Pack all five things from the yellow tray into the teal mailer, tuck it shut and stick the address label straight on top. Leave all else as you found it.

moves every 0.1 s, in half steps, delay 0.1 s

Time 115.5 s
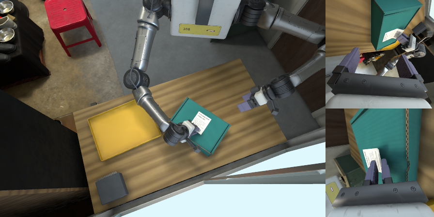C570 R539753318562571532456566439012e466726372 L591730342433573489450444434094e686689398

R500496497498500499500
R493494489495504496500
R488494480492510494500
R490492474489512491500
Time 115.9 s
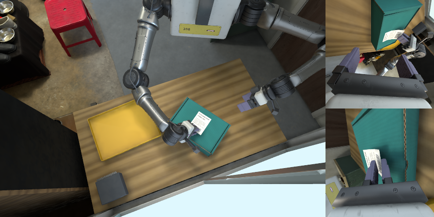C570 R538752316565571528455565439012e465726372 L592730342433573489450444434094e686689398

R498490476489512491500
R516492492492508494500
R531498512
R530510521
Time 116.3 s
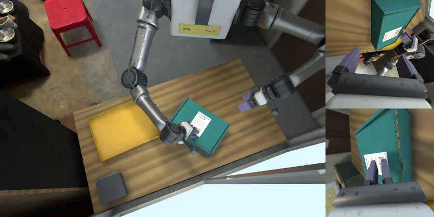C570 R540751314569569520454564438012e464727373 L591730342433573489450444434094e686689398

R520522520
R509528512
R502526504
R500518500
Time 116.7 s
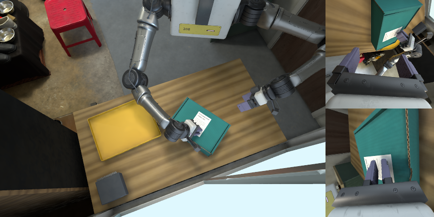C570 R543755316569569520455564438011e464730374 L591729342433573489450444434094e686689398

R502512501
R507496508
R512482517
R524486534
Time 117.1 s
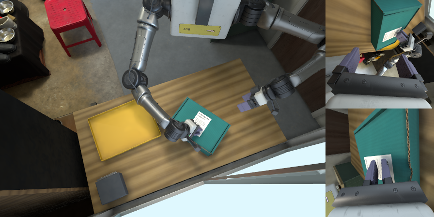C570 R544754317569569520454564438012e464730374 L591730342433573489450444434094e686689398

R529498541
R521516529
R509524512
R502518501
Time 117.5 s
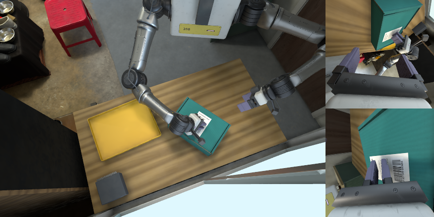C570 R548754324569569520454564438011e462732375 L591729342433573489450444434094e686689398

R502512504
R507496511
R514482518
R524486534
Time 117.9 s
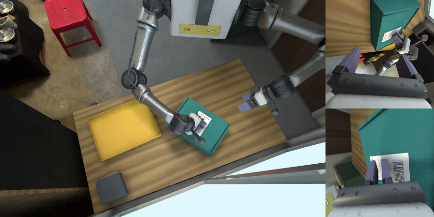C570 R550753326569569520454564438012e462732375 L591730342433573489450444434094e686689398

R529498541
R521516529
R510524513
R502516504
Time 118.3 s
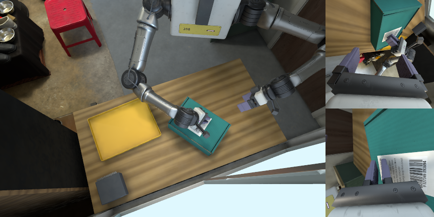C570 R554754331569569520454564438011e462734376 L591729342433573489450444434094e686689398

R502514504
hold
hold
R502490501
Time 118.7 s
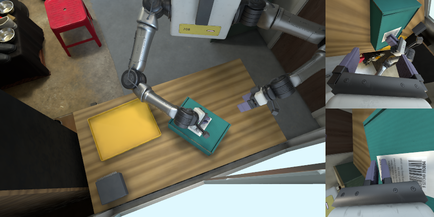C570 R554754331569569520455564438011e462734376 L591729342433573489450444434094e686689398

R497466500500500500540
R480436490500500500540
R458420480500500500540
R438422472500500500540
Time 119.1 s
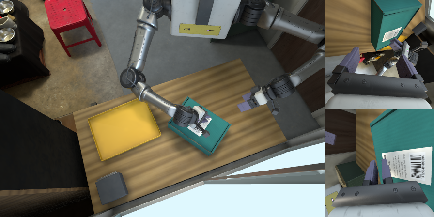C570 R550743330569569520454564438023e459728375 L592729342433573489450444434094e686689398

R425434472500498500540
R423440472500498500540
R427444473500500500540
R442454477500500500540
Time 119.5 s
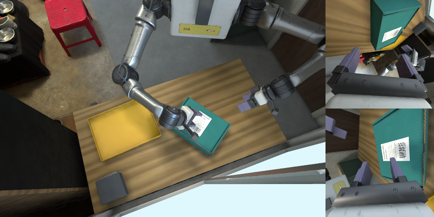C570 R536730324569569520455564437054e453722374 L591730342433573489450444434094e686689398

R461468485500500500535
R481484492
hold
hold
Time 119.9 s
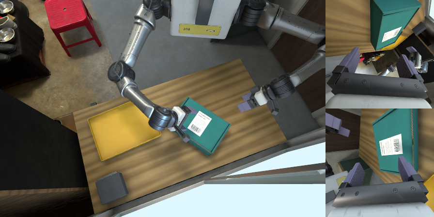C570 R528724322569569520455564438094e449717375 L591730342433573489450444434094e686689398

hold
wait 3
R500502500
hold
hold
